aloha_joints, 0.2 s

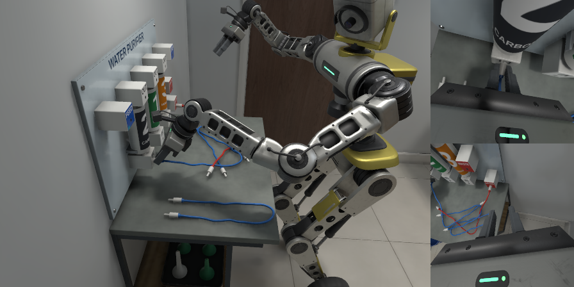R joints 28 74 7 123 -99 88 19, 426 -351 269, 66 16 -74, 24 -97 0, 28. L joints 63 20 -52 73 -142 75 30, 653 129 89, 58 -9 -81, -16 -99 -1, 13. Torso joints 351. Base. Camera 557 848 616, -9 -83 -55, -100 10 1
[1.092, 0.351, -0.902, 1.277, -2.480, 1.314, 0.519, 0.12, 0.481, 1.296, 0.128, 2.142, -1.719, 1.536, 0.336, 0.26, 0.351, 0.000, 0.000, 0.000]

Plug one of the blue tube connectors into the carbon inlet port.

[1.096, 0.330, -0.903, 1.220, -2.505, 1.235, 0.504, 0.00, 0.503, 1.297, 0.095, 2.129, -1.723, 1.529, 0.332, 0.26, 0.351, 0.000, 0.000, 0.000]
